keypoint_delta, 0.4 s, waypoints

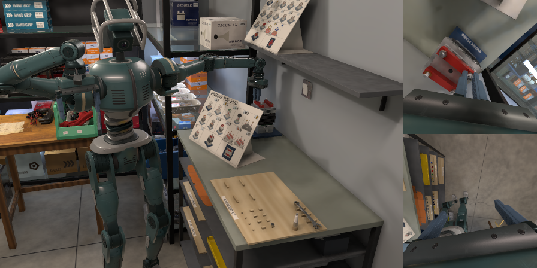R -406 424 1165, 0 100 0, -82 0 -58, 110. L 329 642 2022, 0 100 -1, -70 1 71, 12. Base. Camera 842, 0 40 92, 100 -1 0

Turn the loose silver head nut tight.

L500500500495500508506500491 B500500500
